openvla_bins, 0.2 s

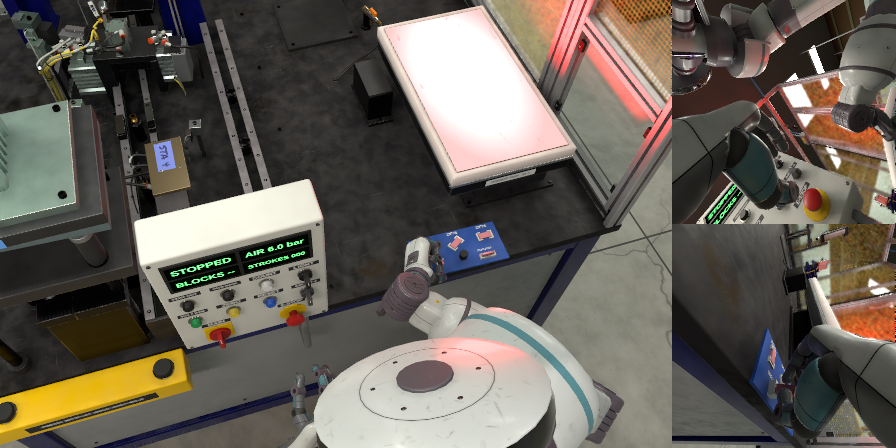R 266 97 1578, 68 16 72, -17 -91 37, 2, tips 24 40 134, 27 71 135, 8 55 85. L -51 314 1267, -9 -90 42, -64 37 67, 50, tips 21 -23 153, 30 -93 154, 6 -93 154. Base. Camera 1413, -1 -54 -84

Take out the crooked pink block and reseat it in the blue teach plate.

128 128 131 115 132 125 0 128 128 128 128 128 128 128 128 128 128 128 128 128 128 128 108 128 128 128 128 128 128 128 128 128 128 128 128
